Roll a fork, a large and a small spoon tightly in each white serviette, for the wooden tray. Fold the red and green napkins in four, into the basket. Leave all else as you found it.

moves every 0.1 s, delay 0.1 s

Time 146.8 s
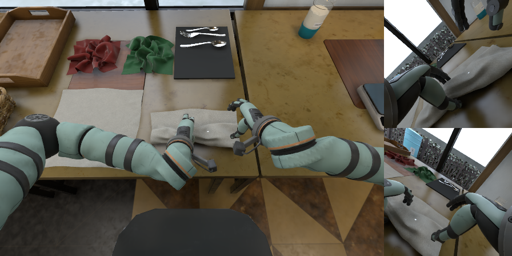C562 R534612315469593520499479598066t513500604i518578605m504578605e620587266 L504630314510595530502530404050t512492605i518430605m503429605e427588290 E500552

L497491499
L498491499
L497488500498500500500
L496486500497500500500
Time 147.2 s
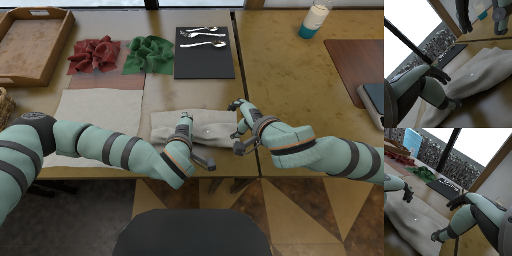C562 R534613315469593520499479598066t513500604i518578605m504578605e620587266 L504626314510595529502529404050t512492605i518430605m503429605e426586291 E500552

L495485500497500501500
L495486500496500501500e496491504
L495486500496500501500e496490505
L494485501496500501500
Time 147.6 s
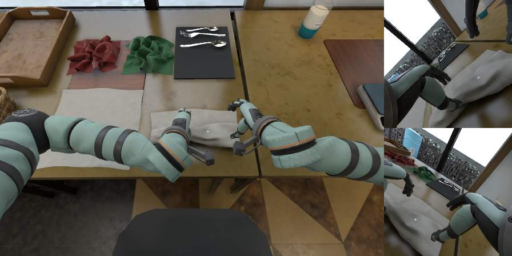C562 R534613315469593520499479598066t513500604i518578605m504578605e620587266 L502621314509597523501523403050t512492605i518430605m503429605e424583292 E500552

L489487504495499501500
L483489506494499502500
L480490506493500503500
L480490506493500503500
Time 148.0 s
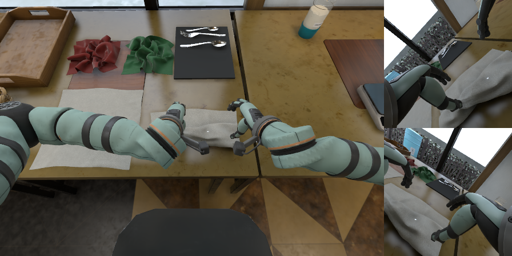C562 R534612315469593520499479598066t513500604i518578605m504578605e620587266 L496616316506599515502515401050t512492605i518430605m503429605e418578292 E500552

L480490507494499503500
L480490507494499503500
L481490507493500503500
L482490506493500503500
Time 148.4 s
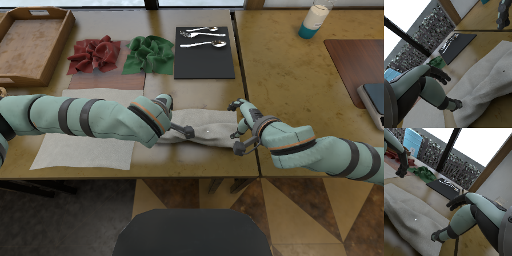C562 R534612315469593520499479598066t513500604i518578605m504578605e620587266 L487612319502600505502505400050t512492605i518430605m503429605e411571292 E500552

L489493503
hold
L499499499
hold
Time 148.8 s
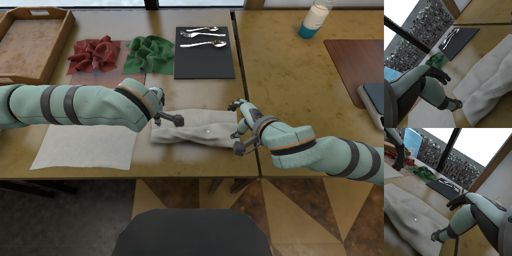C562 R534612315469593520499479598066t513500604i518578605m504578605e620587266 L483610320500600500502500400050t512492605i518430605m503429605e409569291 E500552

R500499500500500499500t500503500i500496500m500497500 Lt500497500i500503500m500503500
R500501504498500497500t500509500i500491500m500492500 L499502502t500492500i500509500m500508500
R500504509496501495500t500512500i500487500m500488500 L497506505t500495500i500506500m500506500
R500504512496501493500t500512500i500487500m500488500 L496507506t500495500m500501500
R501504512496500493500t500511500i500488500m500488500 L496507507t500499500i500502500m500502500
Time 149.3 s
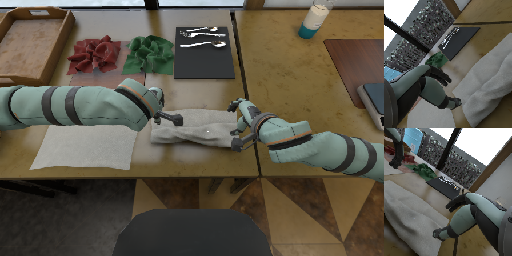C562 R534614318475595516499483598047t513509604i518568605m504569605e617586270 L482612322500600500502500400039t513487605i518436605m503435605e408570290 E500552

R501505511496501493500t500509500i500495500m500495500 L497507506t500496500i500505500m500505500
R501505511496501493500t500503500i500496500m500495500 L497507505t500496500m500505500
R501504511495501493500t500503500 L496507505500500500500t500495500m500505500
R501504511495501493500t500501500m500498500 L496507506m500501500
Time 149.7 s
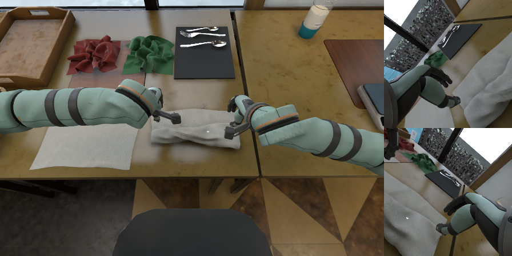C562 R535617323485598510498489599030t513518605i518560605m504561606e613585276 L481616325500600500502500400031t513483605i518441605m503439605e407572289 E500552

R501504511496500493500t500506499i500496499m500497499 L497507506t500493498i500505499m500502499
R501505511496500493500t500501500i500499500m500499500 L497506506t500498500i500501500m500501500
R501505512496501493500t500505499i500497499m500498499 L497506506i500499500
R501505511496501494500t500499500i500502500m500501500 L497507505t500502501e499500499
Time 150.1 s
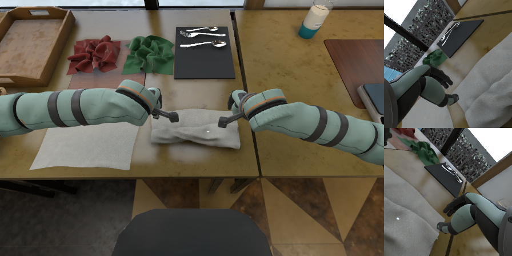C562 R536620328496600503498497600024t513521604i518557605m504558605e608584281 L479620328500600500502500400024t513478604i518443605m503441605e406573288 E500552

R501507507 L498509503t500501500
R501509503500500499500i500502501 L498510501
R501510501 L499510500
R501510501 L499510501
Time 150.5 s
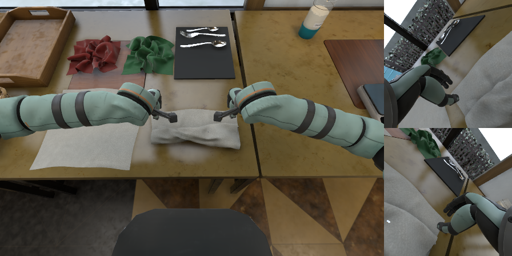C562 R536624331501600501498499600026t513520604i518559605m504559605e607585281 L478625329500600500502500400026t513480604i518441605m503441605e406575287 E500552

R501511501 L499511501
R501511501 L499511500
R501508500 L499508500
R500504499 L500504500
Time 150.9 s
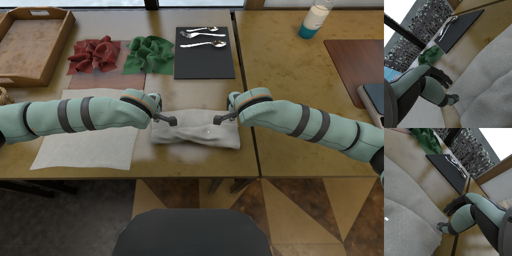C562 R537630332501600501499499600026t513520604i518558605m504559605e607587280 L478630330500600500502500400026t513480604i518441605m503442605e407577286 E500552

R500502499500500500500 L500502499
R500503499 L500503499
R500503499 L500503499
R500503499 L500503499
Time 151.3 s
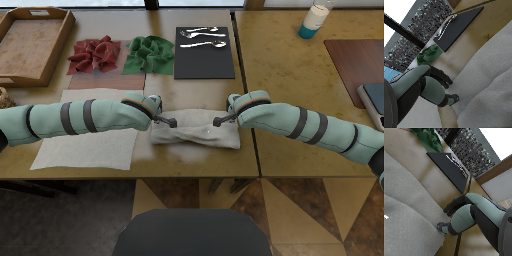C562 R537632332501600501499499600026t513520604i518558605m504559605e607588280 L478632330500600500502500400026t513480604i518441605m503442605e407578285 E500552

hold
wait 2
R500499500
R500500500
R500500499
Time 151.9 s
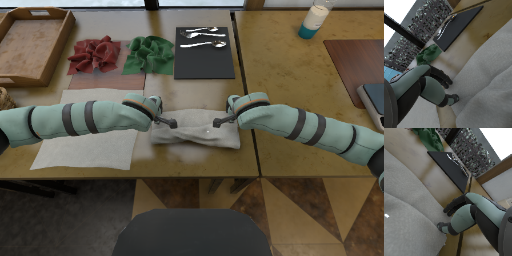C562 R537633332501600501499499600026t513520604i518558605m504559605e606588280 L478633330500600500502500400026t513480604i518441605m503442605e407578286 E500552

Ri500501500 Lm501499500
R500500499
hold
Ri500501500 Li499500501
Lm500500501
Rt500500501 Lm499500501
Rt500504500i500496500m500496500 Lt500496500i500505500m499505500
Lt500495500i500507499m500506499
Rt500505500m500496500 Li501507499m500506499
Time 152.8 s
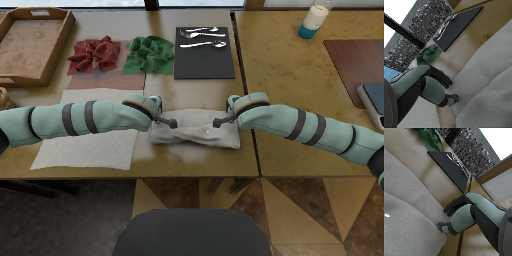C562 R537633332500600501499499600023t513521604i518557605m504557605e606588280 L478632331500600501502501400022t513478604i517443606m503443605e407578286 E500552

Rt500504500i500496500m500496500 Lt500496500i500506500m500505500
Rt500504500i500496500m500496500 Lt500496500i500504500m500504500
Rt500504500i500496500m500496500 Lt500496500i500505500m500504500
Rt500505500i500496500m500495500 Lt500496500i500505500m500505500
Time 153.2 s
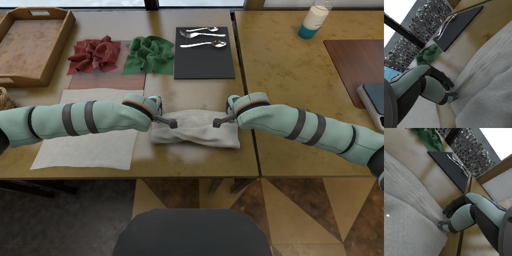C562 R537633332500600501499499600015t513525605i518552605m504552605e606588280 L478632331500600500502500400011t513473604i518451605m503450605e407578286 E500552

Rt500505500i500496500m500496500 Lt500496500i500505500
Rt500505500i500496500m500495500 L500501499t500495500i500505500m500505500
Rt500506500i500495500m500495500 Lt500495500i500505499m500505500
Rt500506500i500495500m500495500 Lt500495500i500505499m500505500
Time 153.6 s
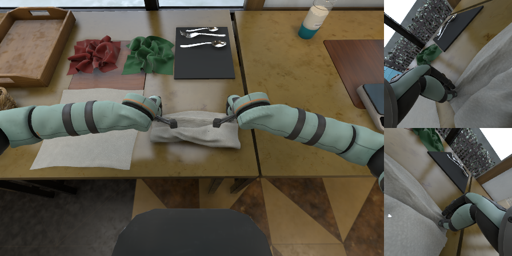C562 R537632332500600501499500600006t512529605i518548605m504547605e606588280 L478632331500600501502501400001t513469605i518456606m503455605e407578286 E500552

R500500500t500507499i500495500m500495500 Lt500494500i500505499m500505500
Rt500508499i500495499m500495500 L500501499t500499500m500505500
Rt500508499i500494499m500495500 Lt500492497i499505498m500503498
Rt501504499i500495499 L500501498t501485495i499509497m500505498
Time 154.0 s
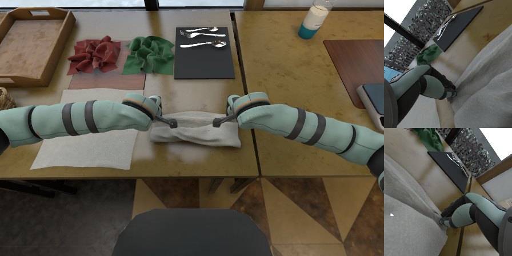C562 R537632332500600501499499600000t512531606i518544606m504542606e606588280 L478632331500600500502500400000t513469606i518459605m503459606e407578286 E500552

R500500499t501510497i499494498m500497498 Lt502480493i498510496m501505497
Rt502517494i499491496m500495497
Rt502521493i499490496m500494497 L499500499
Ri499491496
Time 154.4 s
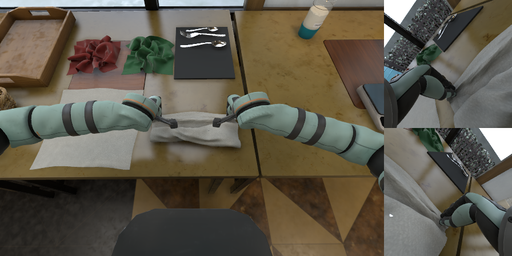C562 R537632332501600501499499600000t511535605i518538604m503540605e606588280 L478632330500600500502500400000t511469605i515459605m504459606e407578286 E500552

Li502511496
R500500499m501495498 L500501499
Rt503515495
hold
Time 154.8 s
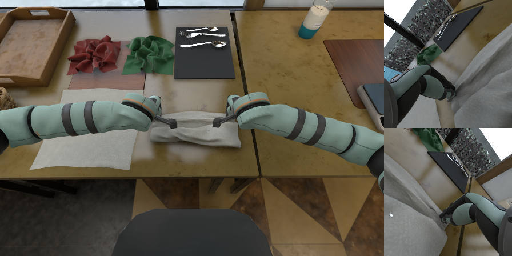C562 R537632332501600501499499600000t511538604i519540605m503539605e606588280 L478632330500600500502500400000t511467605i518461605m504459606e407578286 E500552

Ri497491496 Lm500506497
hold
hold
Ri500488495
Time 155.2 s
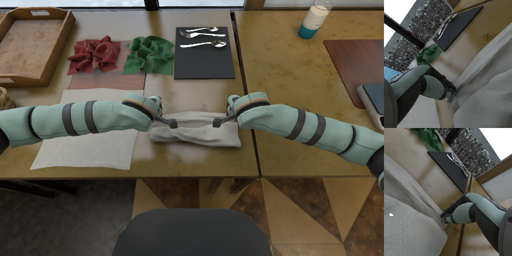C562 R537632332501600501499499600000t511538605i515542605m504538605e606588280 L478632330500600500502500400000t511467605i518461604m504459606e407578286 E500552

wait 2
R501497501 L499498501
R501495503m500495498 L499495503
R500493504499500501500 L500493504
R500492504t504517494m501495497 L500492504500500500500
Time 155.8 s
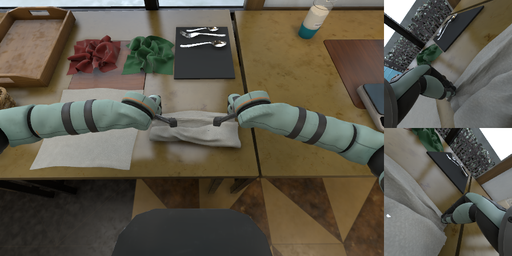C562 R537631333500600500499500600000t510537605i515541605m503538606e606587280 L478631331500600500502500400000t511466605i518461604m504459606e407577286 E500552

R500491505 L500491505
R500491507 L500491507
R500492509 L500492509
R500492510 L500492510
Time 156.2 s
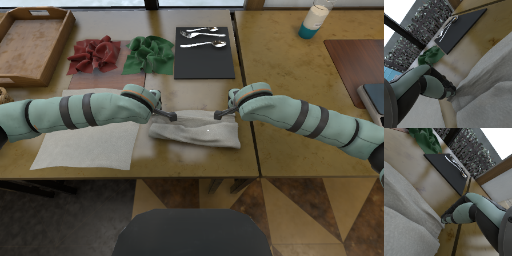C562 R537628336500600500499500600000t510536605i515541605m504538605e606586282 L478628334500600500502500400000t511466605i518461604m504459606e407575287 E500552

R499492509t502501499i503501500m500504500 L500492509
R499492508t502500499i503502501m499505501 L500492508
R500490504502500500500 L500491504502500500500
R500489499504499500500t501501499i501499500m499502500 L500489499503500500500
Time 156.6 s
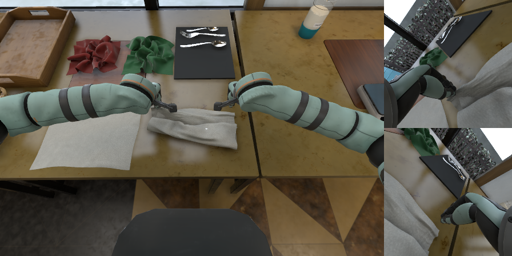C562 R537625340500600500499500600000t512536605i518543606m503541605e605584284 L478625338500600500502500400000t511466605i518461604m504459606e408574288 E500552

R500489497504500500500t500502499m500500499 L500489497504500500500
R500489497504500500500i500498499 L500489497504500500500
R500489497504500500500t501503499i500498499m500499500 L500489498504500500500
R500490498504500500500t501504499i500497499 L500490498504500500500
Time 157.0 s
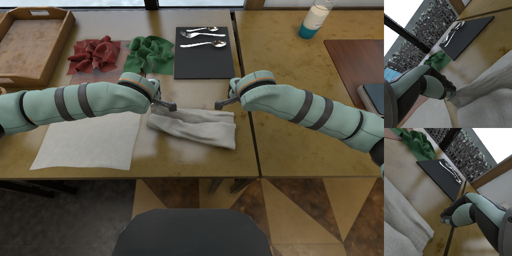C562 R537621340500600506498494600000t511536604i518543606m503542605e606584284 L478621338500600506502506400000t511466605i518461604m504459606e407573288 E500552

Rm500498500 L500494498
Rm501498499
Rt501503499i499498499 L500498499
Rt501502499
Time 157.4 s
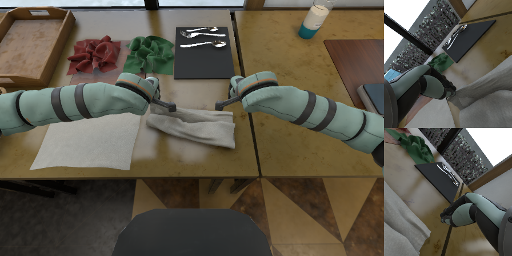C562 R537619340500600509498491600000t512536604i519542606m503542605e606583283 L478619338500600509502509400000t511466605i518461604m504459606e407573288 E500552

Rt501503498
Rt501504498
R500498498t501504499
R499501496499500500500t501498500i500503500m500504500 L500500499
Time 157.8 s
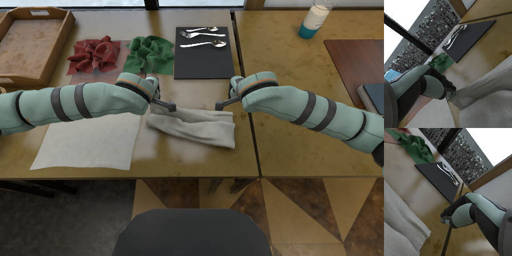C562 R537619339500600509498491600000t512536604i518543605m503541605e607583283 L478619338500600508502508400000t511466605i518461604m504459606e407573288 E500552

R497504494498500500500t500487501i501514502m500512501 L500501499
R496505493497500500500t500480500i501517501m500515500 L500501499
R496505493497500500500i500517500m500516500 L500501499
R497505492497500500500i499510499m500511500 L500501499
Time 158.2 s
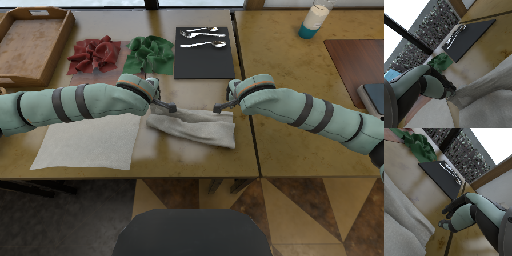C562 R535622337500600505498495600024t512520604i519558606m503556605e605585283 L478620338500600509502509400000t511466605i518461604m504459606e407573288 E500552

R497505492497500500500t501496500i499505499 L499501499
R496505493497500500500 L499501499
R497505493497500500500i500499500 L500502499
R498506495i500499500
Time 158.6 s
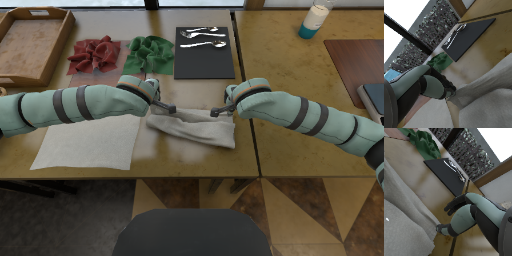C562 R534625334500600500498500600034t512516604i518563606m503562606e604586283 L478621338500600508502508400000t511466605i518461604m504459606e407574288 E500552

R498506496 L500501499
R499506497 L500501499
R499507497e499501500
R499507496 L500500499
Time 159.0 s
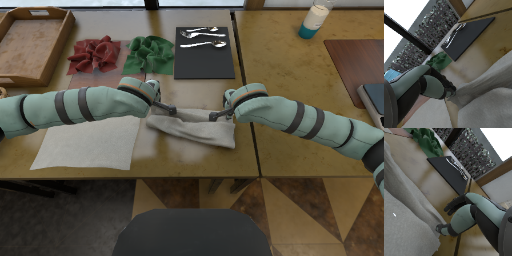C562 R533628333500600500498500600033t513516604i518562606m503562606e604588282 L478622338500600508502508400000t511466605i518461604m504459606e407574287 E500552

R499506497 L500501499
R499505498
R499503498
R500502499
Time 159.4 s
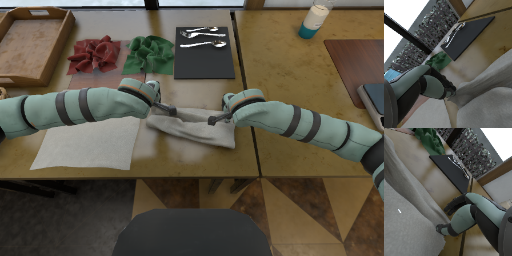C562 R533631332500600500498500600033t513516604i518562606m503562606e604589281 L478623338500600508502508400000t511466605i518461604m504459606e407575287 E500552

R500502500
R500502499
R500502499
hold
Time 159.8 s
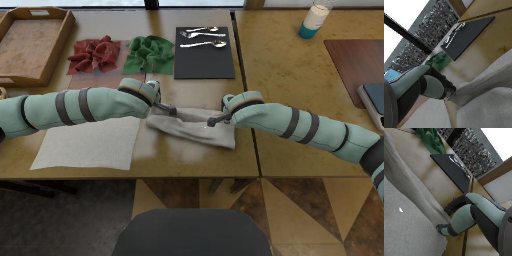C562 R533632332500600500498500600033t513516604i518562606m503562605e604589281 L478623338500600509502509400000t511466605i518461604m504459606e407575287 E500552

hold
hold
R501501499m500501500
hold
Rt500501500
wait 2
Rt500505500i500494500m500496500
R500501499
Rm500496500
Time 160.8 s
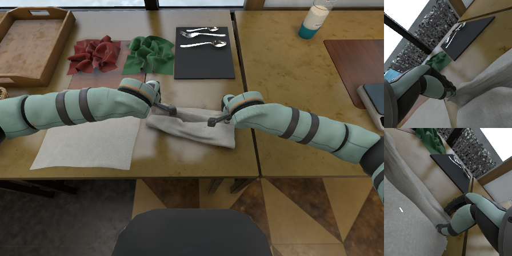C562 R533632332500600500498500600030t513518604i518560606m503560605e604589281 L478623338500600508502508400000t511466605i518461604m504459606e407575288 E500552

Rt500504500i500493499m500496500
Rt500504500m500496500
Rt500504500i500494500m500496500
Rt500504500i500496500m500496500
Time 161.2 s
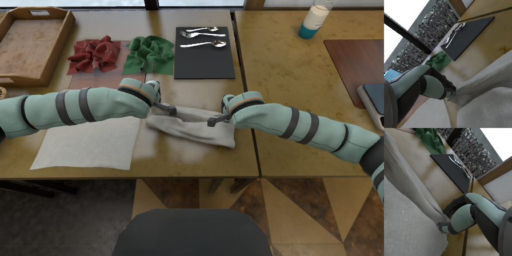C562 R533633332500600500498500600020t513522604i518553605m504555605e604589281 L478623338500600509502509400000t511466605i518461604m504459606e407575288 E500552

Rt500505500i500496500m500496500
Ri500495500m500496500
Rt500505500i500495500m500496500
R501500500t500505500i500495500m500496500
